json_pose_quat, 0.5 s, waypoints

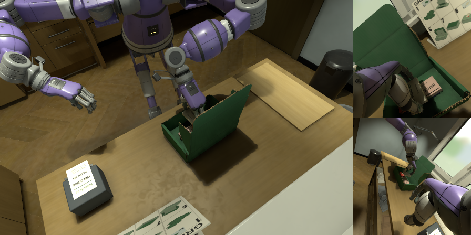R 388 -346 198, 9 15 -98, 48 86 17, 42, tips 15 18 124, 21 75 125, 4 75 125, -12 76 121. L 509 4 106, -1 1 -100, -96 -27 0, 64, tips 15 -4 125, 23 -83 125, 7 -83 125, -10 -43 56. Base. Camera 954 -159 722, -59 14 -79, 33 94 -9
{"right": {"position": [0.388, -0.346, 0.198], "rotation": [0.023, 0.250, 0.964, 0.084], "gripper": 0.042, "thumb": [0.015, 0.018, 0.124], "index": [0.021, 0.075, 0.125], "middle": [0.004, 0.075, 0.125], "ring": [-0.012, 0.076, 0.121]}, "left": {"position": [0.509, 0.004, 0.106], "rotation": [0.000, -0.796, 0.605, 0.004], "gripper": 0.064, "thumb": [0.015, -0.004, 0.125], "index": [0.023, -0.083, 0.125], "middle": [0.007, -0.083, 0.125], "ring": [-0.010, -0.043, 0.056]}, "base": [0.000, 0.000, 0.000]}

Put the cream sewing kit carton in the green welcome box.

{"right": {"position": [0.388, -0.345, 0.198], "rotation": [0.023, 0.250, 0.964, 0.085], "ring": [-0.013, 0.076, 0.121]}, "left": {"position": [0.536, -0.007, 0.054], "rotation": [0.001, -0.796, 0.606, 0.000], "gripper": 0.049, "thumb": [0.016, -0.023, 0.124], "index": [0.022, -0.073, 0.125], "middle": [0.006, -0.075, 0.123], "ring": [-0.010, -0.042, 0.056]}}
